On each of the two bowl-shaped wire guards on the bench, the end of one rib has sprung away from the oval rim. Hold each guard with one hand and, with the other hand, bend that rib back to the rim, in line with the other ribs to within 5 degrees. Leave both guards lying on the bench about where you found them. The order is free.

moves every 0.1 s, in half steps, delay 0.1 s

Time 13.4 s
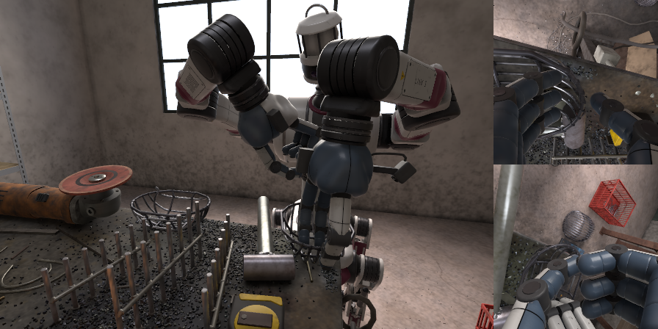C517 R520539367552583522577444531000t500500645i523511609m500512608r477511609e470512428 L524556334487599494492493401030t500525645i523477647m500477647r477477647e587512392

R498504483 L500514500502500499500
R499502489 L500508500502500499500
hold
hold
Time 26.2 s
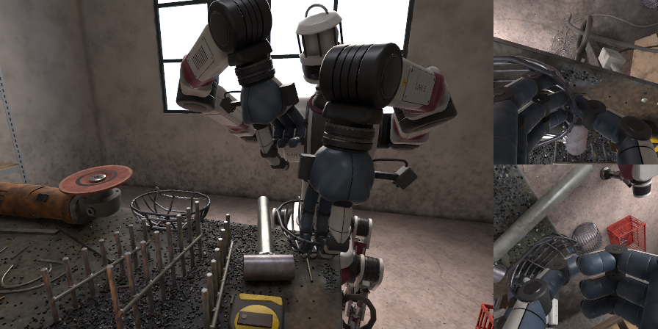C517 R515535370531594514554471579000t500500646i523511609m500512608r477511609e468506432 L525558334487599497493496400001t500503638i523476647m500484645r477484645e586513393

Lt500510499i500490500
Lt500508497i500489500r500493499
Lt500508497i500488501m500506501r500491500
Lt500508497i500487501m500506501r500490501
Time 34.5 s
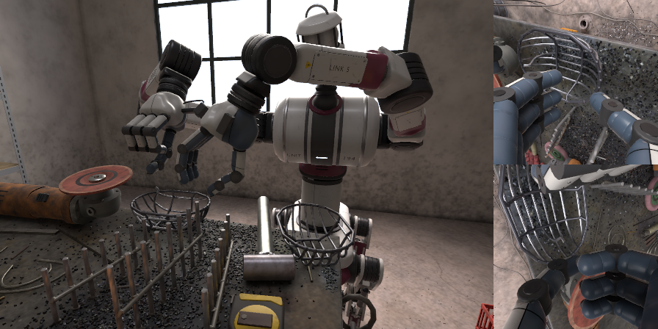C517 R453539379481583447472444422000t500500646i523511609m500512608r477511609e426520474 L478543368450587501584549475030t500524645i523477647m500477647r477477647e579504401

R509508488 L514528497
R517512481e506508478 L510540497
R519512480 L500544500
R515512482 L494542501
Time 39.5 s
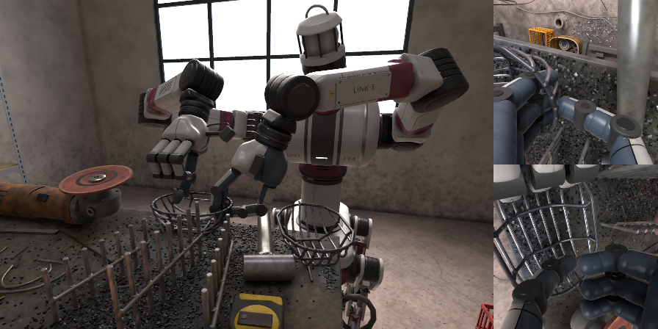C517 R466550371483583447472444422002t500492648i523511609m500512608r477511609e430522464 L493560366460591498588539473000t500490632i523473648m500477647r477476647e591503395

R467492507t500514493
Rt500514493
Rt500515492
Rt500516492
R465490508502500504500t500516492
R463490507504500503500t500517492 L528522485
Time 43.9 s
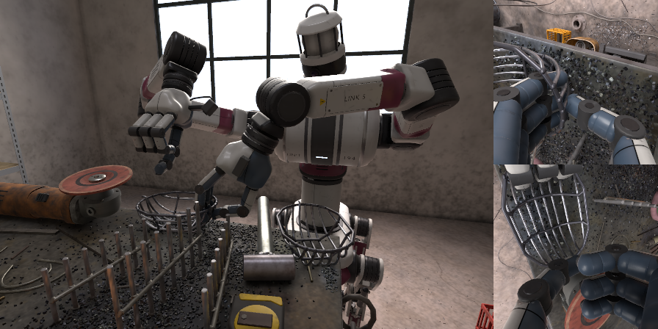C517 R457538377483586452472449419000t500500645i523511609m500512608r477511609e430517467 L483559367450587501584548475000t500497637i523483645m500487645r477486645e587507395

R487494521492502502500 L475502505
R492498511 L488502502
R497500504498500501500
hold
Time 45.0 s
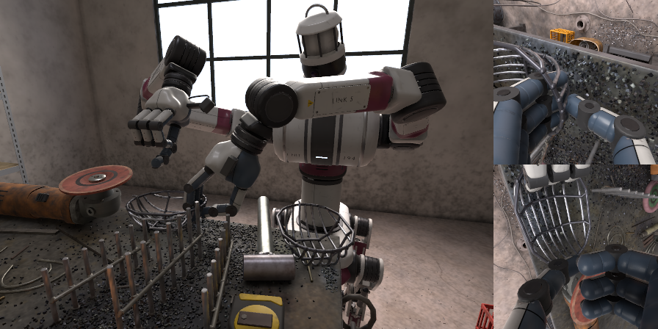C517 R455537381481583447472444422000t500500645i523511609m500512608r477511609e427519474 L479559368449586501583549475000t500497637i523483645m500487645r477486645e582509396

hold
R506504494504498498500 L508502498
R511508487508498498500 L519502497
R514516476510498497500 L528502493
R513524470510498497500 L530502492
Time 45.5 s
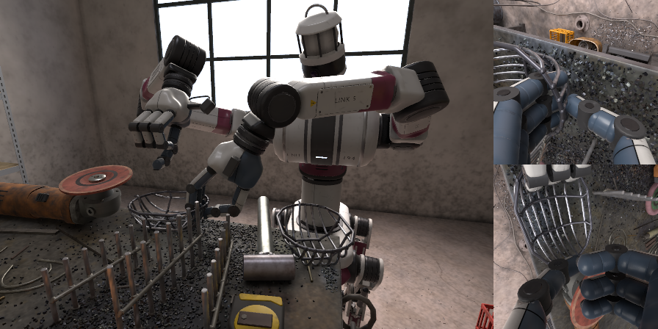C517 R456538380482584449473446420000t500500645i523511609m500512608r477511609e428518472 L481560368449586501583549475000t500497637i523483645m500487645r477486645e585508396

R509530470510496497500 L527502494
R505532472508496498500 L525502495
R504536475508498498500 L520500496
R503536480508498498500 L516500496
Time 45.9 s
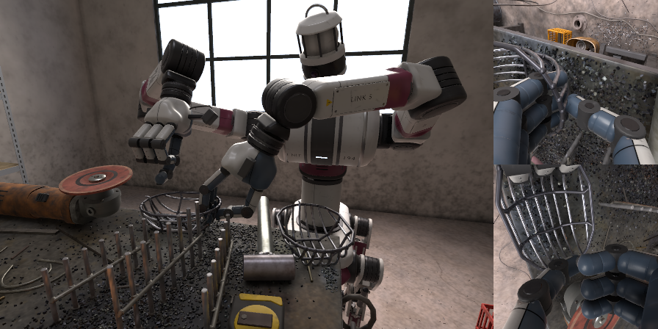C517 R458543374485588455473453416000t500500645i523511609m500512608r477511609e430519465 L487560366449586501583549475000t500497637i523483645m500487645r477486645e591506394

R501532486507498496500 L510502497
R499526494505498497500 L506502499
R496524497
R494522501
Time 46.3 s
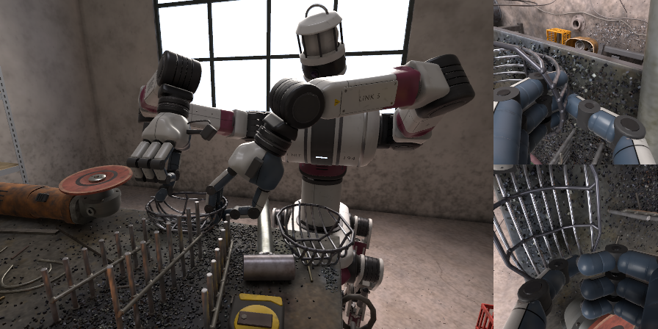C517 R459550371488591460473458413000t500500645i523511609m500512608r477511609e431521462 L489560366449586501583549475000t500497637i523483645m500487645r477486645e593505393

R490516503
R486508503
R486502503 L506504499495498496500
R486502503 L514506497492498490500
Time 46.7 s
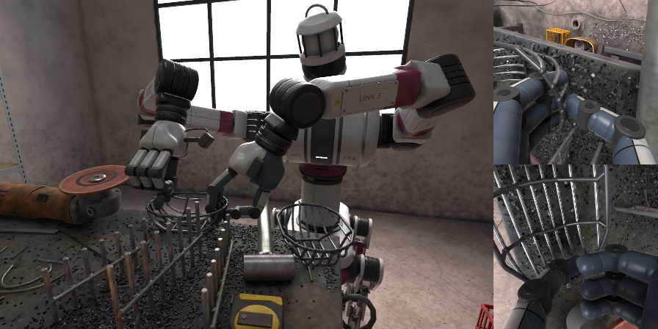C517 R457554371488591460474458413000t500500645i523511609m500512608r477511609e430522463 L489560366449586501583549475000t500497637i523483645m500487645r477486645e593505393

R485502502 L520510496493498488500
R479506503 L525514491497498486500
R475508505t500499500 L528516489496498484500
R469510506 L530518488496498484500
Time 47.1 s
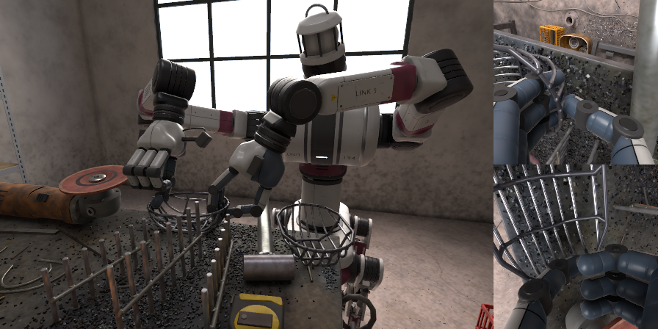C517 R456553371489591459474458413000t500501645i523511609m500512608r477511609e430522464 L491560366453589498586544474000t500494636i523479646m500483646r477483646e592503395

R463510507 L534520488498498483500
R458514507t500496501 L535522485498500483500
R455516509
R458520507t500493503 L527522487t500493494
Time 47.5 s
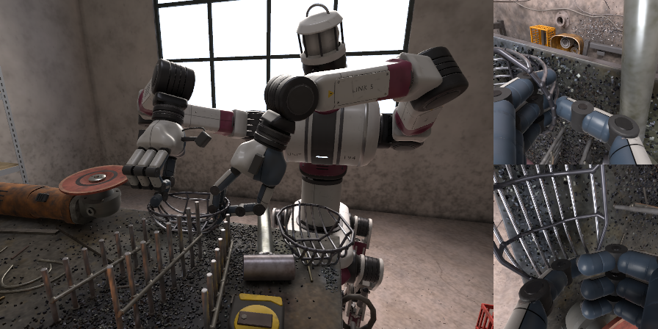C517 R456553371489591459474457413000t500504643i523511609m500512608r477511609e430522465 L493560366459591496588539474000t500487631i523470648m500476648r477475648e590502396

R457520505 Lt500492494
R455520506t500491504
Rt500490504
hold
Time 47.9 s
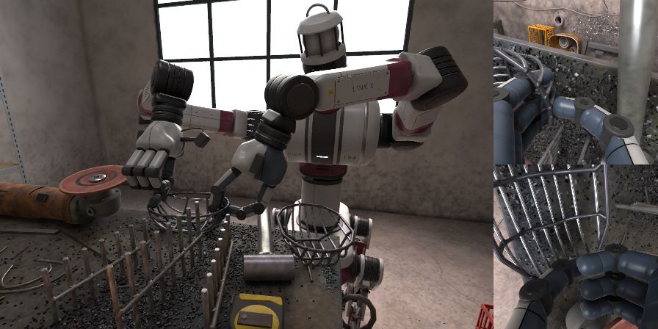C517 R456554372490591459475458413000t500505642i523511609m500512608r477511609e429523465 L493560366459591496589538474000t500487631i523468648m500473648r477473648e590502396

Rt500489505
Rt500488505
Rt500487505 L522522490
R463518504 L518520490499500494500
R470514503t500486506 L511518491499500498500
R480512502 L505514493501502502500
R488510500t500486506e496512502 L500510496500502504500
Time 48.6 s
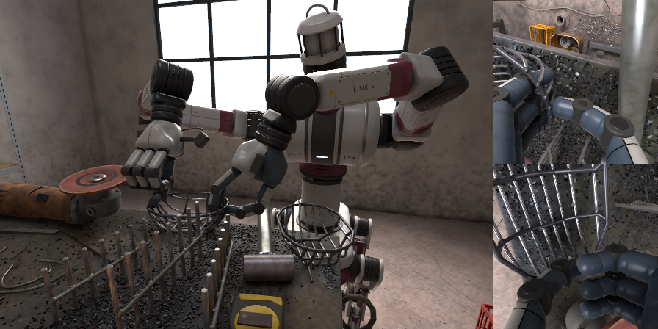C517 R455554372489591459474458413000t500503642i523511609m500512608r477511609e430523465 L493560366459591496588539475000t500486631i523468648m500474648r477472648e591502396

R501508497e500510496 L496508497500502504500
R511504496t500487506e503500494 L495506498500502504500
R516492496t500488505 L494504501500502504500i500525492
R514474497t500492503 L494502501i500522492m500523490r500524490
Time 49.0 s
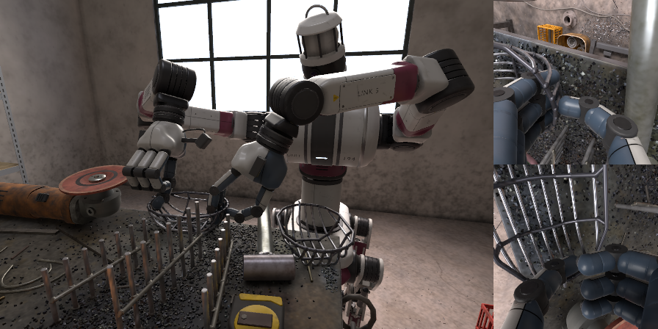C517 R456554371488591460473458413000t500494647i523511609m500512608r477511609e430523463 L491560365453588498586545475000t500492633i523476647m500480647r477477648e593503394

R511462499t500505498
R504460498t500510496 L498504501500500500500
R500472500t500511496 L500504500
R500492500
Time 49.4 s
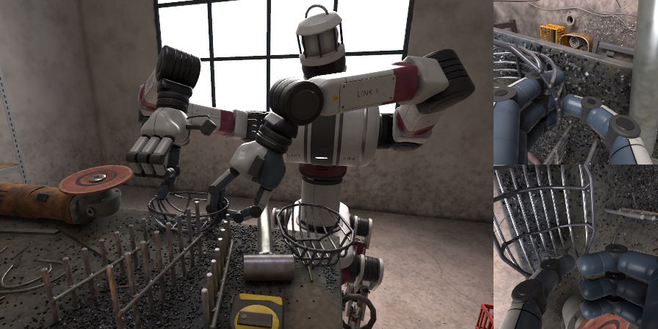C517 R458546371488591460474458413001t500493648i523511609m500512608r477511609e432520461 L491560366452588498585546474000t500495637i523480646m500483646r477481647e593503394

hold
hold
hold
hold
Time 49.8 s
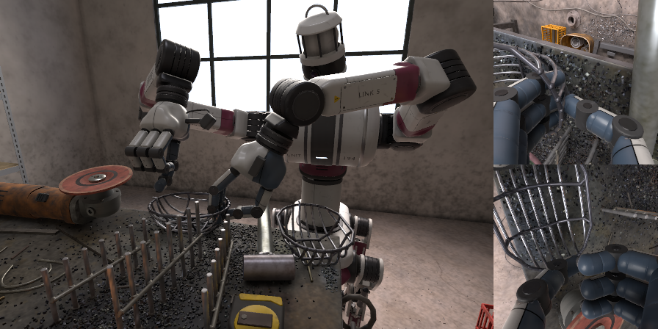C517 R458545371488591460474458413000t500499645i523511609m500512608r477511609e432519461 L491560366451587498585546474000t500495637i523480646m500485645r477484646e593503394

hold
R499504498
R499504498
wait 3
R500496500 L497502499
R499486503 L494502501500500500500
R499476510 L489502501
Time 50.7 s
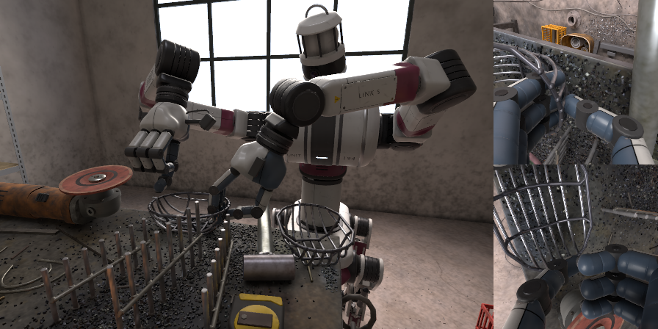C517 R458545371488591460474458413000t500499645i523511609m500512608r477511609e432519461 L491560366451587498585547474000t500495636i523481646m500485645r477484646e593503394

R496468518 L486504503502500499500
R494464526 L481504503
R495464532 L482502505
R493464538 L484502504500502500500
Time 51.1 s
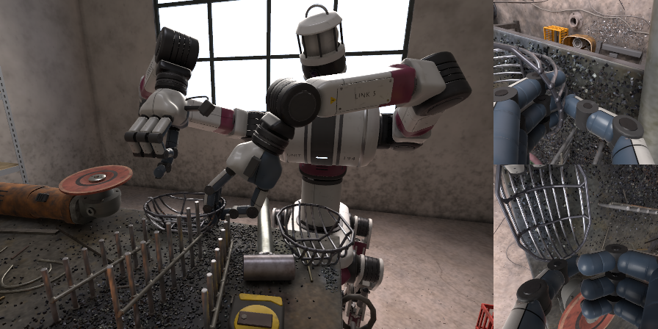C517 R458539374488591460474458413000t500500645i523511609m500512608r477511609e432516464 L489560366451587499584548475000t500495636i523481646m500485645r477484645e591504394

R493468541 L484502504
R492472543 L484504504502500499500
R491474546 L484504504502500499500
R494476547 L486504503
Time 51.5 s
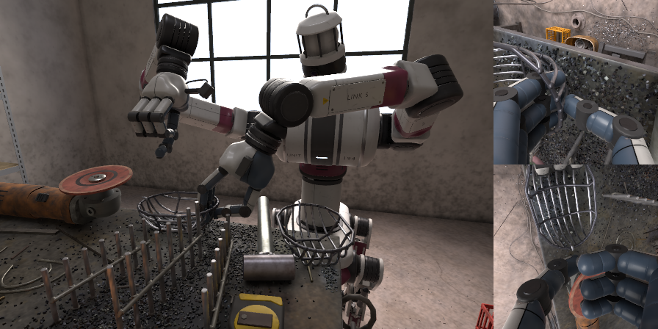C517 R457532382488591459474458413000t500500645i523511609m500512608r477511609e430514469 L485560366450587500584548474000t500495636i523481646m500485645r477484645e588506395

R493482545 L488502502500500500500
R493488538 L488502502
R493492533 L488502502500500500500
R496496525 L491504500
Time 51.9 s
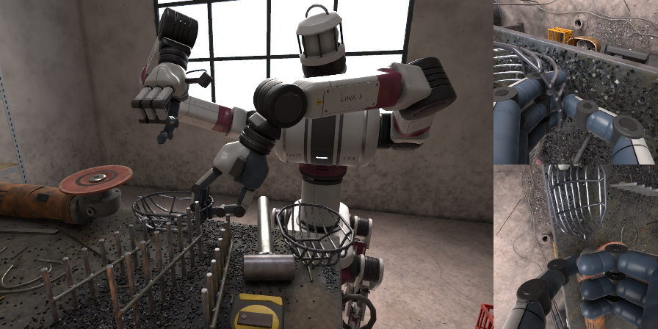C517 R455527393488591459474458413000t500500645i523511609m500512608r477511609e428514476 L482560367450586501584549475000t500495636i523481646m500485645r477484645e586507396

R497498515 L494504501502500499500
R499502507
hold
hold
